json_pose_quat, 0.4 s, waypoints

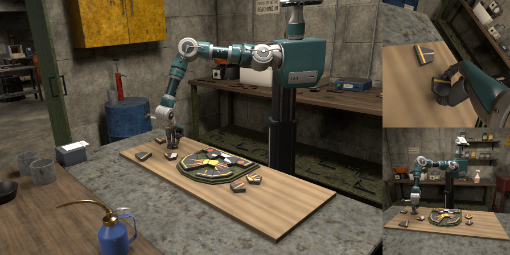R 11 -612 36, 0 0 -100, -93 37 0, 53, tips 15 8 125, 24 70 126, 6 82 125, -10 40 66, -21 39 60. Base. Camera 1536 -539 636, -95 2 -32, 4 100 -6
{"arm": {"position": [0.011, -0.612, 0.036], "rotation": [0.002, -0.562, 0.827, 0.001], "gripper": 0.053, "thumb": [0.015, 0.008, 0.125], "index": [0.024, 0.070, 0.126], "middle": [0.006, 0.082, 0.125], "ring": [-0.010, 0.040, 0.066], "little": [-0.021, 0.039, 0.060]}, "base": [0.000, 0.000, 0.000]}

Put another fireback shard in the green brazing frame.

{"arm": {"gripper": 0.032, "thumb": [0.018, 0.051, 0.114], "index": [0.022, 0.055, 0.121], "middle": [0.006, 0.060, 0.120], "ring": [-0.010, 0.040, 0.062], "little": [-0.021, 0.039, 0.056]}}
